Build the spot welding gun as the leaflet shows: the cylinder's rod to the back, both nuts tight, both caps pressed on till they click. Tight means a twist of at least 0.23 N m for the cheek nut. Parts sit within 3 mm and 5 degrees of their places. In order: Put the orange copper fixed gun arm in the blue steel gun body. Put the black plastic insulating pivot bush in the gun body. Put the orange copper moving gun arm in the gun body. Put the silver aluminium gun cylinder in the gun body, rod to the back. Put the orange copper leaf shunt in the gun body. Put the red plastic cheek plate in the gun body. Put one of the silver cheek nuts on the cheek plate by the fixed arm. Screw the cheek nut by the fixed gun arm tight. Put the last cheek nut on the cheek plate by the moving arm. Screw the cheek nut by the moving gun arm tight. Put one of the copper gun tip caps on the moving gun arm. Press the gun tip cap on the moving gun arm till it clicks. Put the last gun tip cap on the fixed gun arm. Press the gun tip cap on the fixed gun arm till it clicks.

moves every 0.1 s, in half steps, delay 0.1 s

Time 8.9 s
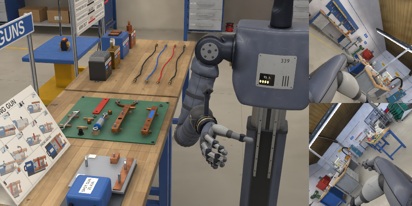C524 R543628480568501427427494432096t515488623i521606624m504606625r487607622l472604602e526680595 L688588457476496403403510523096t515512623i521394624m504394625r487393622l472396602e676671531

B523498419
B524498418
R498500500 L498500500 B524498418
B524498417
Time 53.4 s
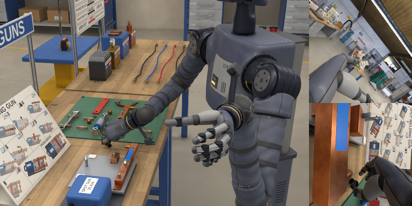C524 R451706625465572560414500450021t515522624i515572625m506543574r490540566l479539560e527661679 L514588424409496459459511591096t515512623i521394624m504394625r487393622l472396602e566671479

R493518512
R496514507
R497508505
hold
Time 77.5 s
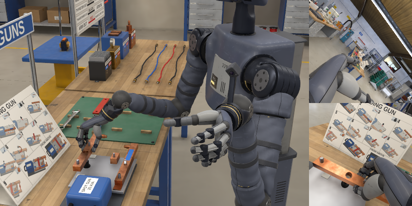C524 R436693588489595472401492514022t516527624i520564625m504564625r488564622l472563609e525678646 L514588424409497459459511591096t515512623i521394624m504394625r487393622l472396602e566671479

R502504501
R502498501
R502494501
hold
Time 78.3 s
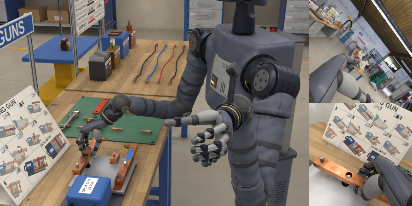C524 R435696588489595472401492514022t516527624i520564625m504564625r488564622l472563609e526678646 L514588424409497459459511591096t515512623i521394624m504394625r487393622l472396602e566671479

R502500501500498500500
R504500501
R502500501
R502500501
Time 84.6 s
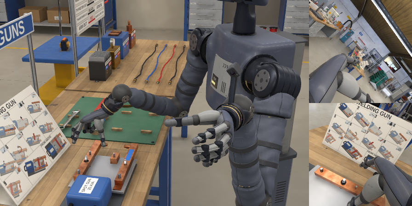C524 R436687590489595471401492512092t515494624i523599626m507602625r490540566l479539560e523677647 L514588424409497459459511591096t515512623i521394624m504394625r487393622l472396602e566671479

R503500557504480509500t500512500i500491499m500488500
R504500575505474511500t500512500i500488500m500488500
R503500588505470513500t500507500i500489500m500488500
R504500596506472515500t500505500i500495500m500495500
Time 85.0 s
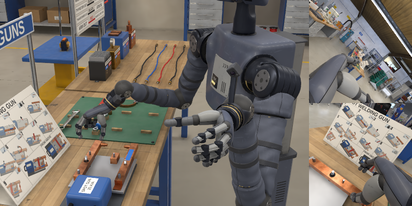C524 R437687603487595473401485495060t515510624i523584625m507586625r490540566l479539559e527673661 L514588424409496459459511591096t515512623i521394624m504394625r487393622l472396602e566671479

R505502599504478518500t500503500i500497500m500496500
R506504601504486518500t500507500i500497500r500500499
R506506603504494518500t500501500i500498500
R506510601504504518500t500506500i500496500m500496500
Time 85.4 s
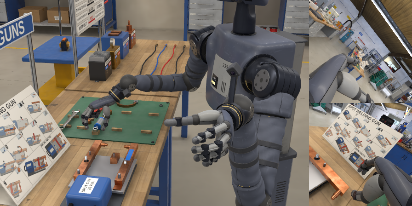C524 R438688628477594475406472480049t515516624i523579625m507580625r490540566l479539559e541658685 L514588424409496459459511591096t515512623i521394624m504394625r487393622l472396602e566671479

R505514598504514518500t500498500i501500500m500499500
R506516593506520517500i500501500
R507518589506526515500
R505518581505530513500i500501500
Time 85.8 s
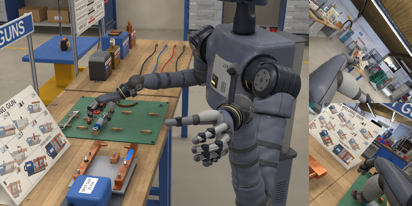C524 R439690646464591481408462489049t515516624i524579625m507579625r490540566l479539559e552656687 L514588424409496459459511591096t515512623i521394624m504394625r487393622l472396602e566671479

R504520575505534513500
R504520569507534511500
R504520559507532511500
R503516547506526509500
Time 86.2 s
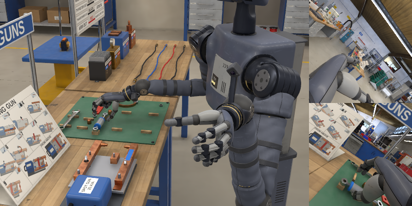C524 R439694663453588495412454509050t515515624i524579625m507579625r490540566l479539559e562665676 L514588424409496459459511591096t515512623i521394624m504394625r487393622l472396602e566671479

R502512533503518505500
R500506518502510501500
R499502506500504502500
hold
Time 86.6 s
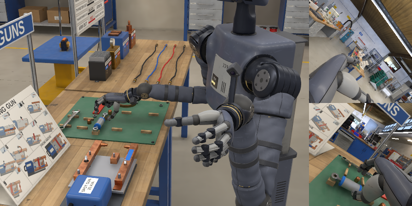C524 R440696669450586502415450518050t515515624i524579625m507579625r490540566l479539559e565671666 L514588424409496459459511591096t515512623i521394624m504394625r487393622l472396602e566671479

hold
hold
R498506500
R496512501
R492518500
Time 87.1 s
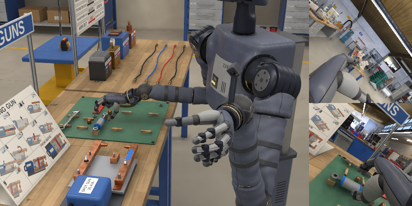C524 R439697669449586502415450518050t515515624i524579625m507579625r490540566l479539559e564671665 L514588424409496459459511591096t515512623i521394624m504394625r487393622l472396602e566671479

R488524501
R488528501501502498500
R487528499
R489526498500500500500
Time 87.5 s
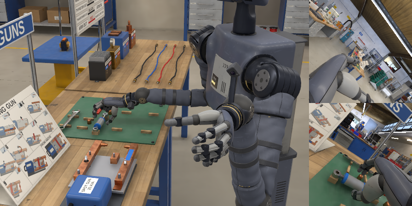C524 R437702670450587503415451518050t515515624i524579625m507579625r490540566l479539559e562673664 L514588424409497459459511591096t515512623i521394624m504394625r487393622l472396602e566671479

R492520500
R494514501
R496508501
hold
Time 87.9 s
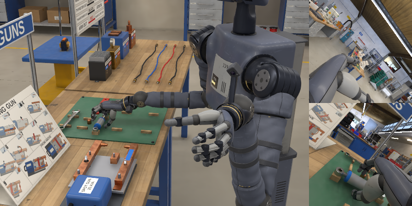C524 R435706670450586503415450518049t515516624i524579625m507579625r490540566l479539559e560674663 L514588424409496459459511591096t515512623i521394624m504394625r487393622l472396602e566671479

Rt500498500
Rt500503500i500496500m500496500
Rt500504500i500495500m500495500
R500506500i500495500m500495500
Rt499504500i500495500m500495500
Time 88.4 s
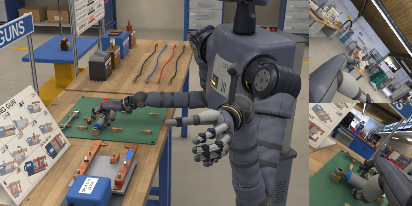C524 R435706670450587503415451518042t516519624i524576625m507575625r490540566l479539559e560674663 L514588424409496459459511591096t515512623i521394624m504394625r487393622l472396602e566671479

Ri500495500m500495500
Rt500503500i500495500m500495500
Rt500503500i500495500m500495500
Rt500503500i500495500m500495500
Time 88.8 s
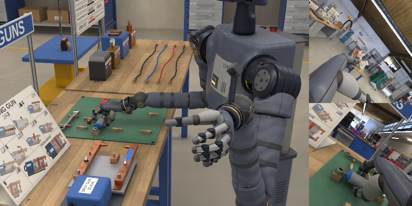C524 R435707670450587503415451518033t515523624i524571625m507570625r490540566l479539559e560674662 L514588424409496459459511591096t515512623i521394624m504394625r487393622l472396602e566671479

Rt500503500i500495500m500498500
Rt500503500i500497500m500501500
Rt500503499i499497499m500497499
Rt501513497i499492498m499492497r500500498l500500498
Rt502523493i498487496m499487496r500500497
Rt502526491i498486495m499487495l500500497
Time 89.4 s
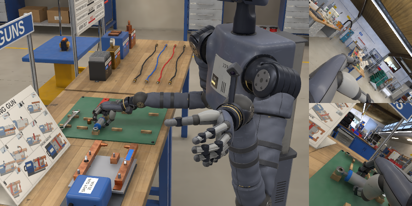C524 R435707670450587503415450518026t515526624i524566625m506567625r490540565l479540558e560674662 L514588424409496459459511591096t515512623i521394624m504394625r487393622l472396602e566671479

Rt503526491r500500497
Rm500487495r500500497l501501498
Ri498486496l501501498
Rr500500497l501501498
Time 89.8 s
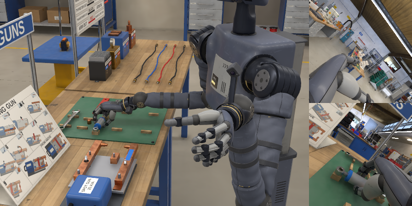C524 R435707670450587503415450518024t515527624i523565625m506566625r490540562l479540556e560674662 L514588424409496459459511591096t515512623i521394624m504394625r487393622l472396602e566671479

hold
R500498500r500501497l500500498
R500496500
R500488500l500500498
R500480500
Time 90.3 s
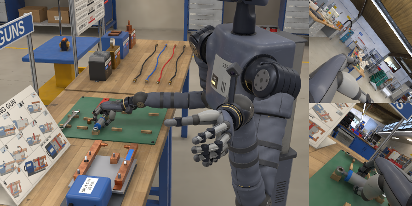C524 R435706670450587503415451518024t515527624i523565625m507566625r491541557l479541552e560674663 L514588424409497459459511591096t515512623i521394624m504394625r487393622l472396602e566671479

R500472500t502526491r499501499l500501499
R500466500
R500464500
R500466502r500501499
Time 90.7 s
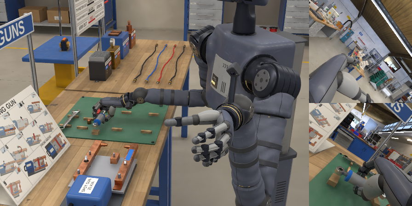C524 R435700670450587503415450518024t515527624i523565625m507566625r490542557l478541551e560673664 L514588424409496459459511591096t515512623i521394624m504394625r487393622l472396602e566671479

R500472500
R502482500
R500490500
hold
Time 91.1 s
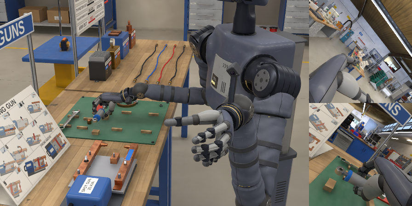C524 R435695670450587503415450518024t515527624i523565625m507566625r490542556l478542551e560672666 L514588424409496459459511591096t515512623i521394624m504394625r487393622l472396602e566671479

hold
hold
R503496487500494500500
R507492470500488500500
R510486448500480500500
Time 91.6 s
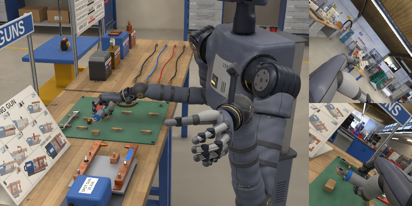C524 R435695668450587501414451516024t515527624i523565625m507566625r490542556l478542551e560671667 L514588424409497459459511591096t515512623i521394624m504394625r487393622l472396602e566671479

R513482427500470500500
R515482416500464502500
R516482412500464500500
R515482408500462500500
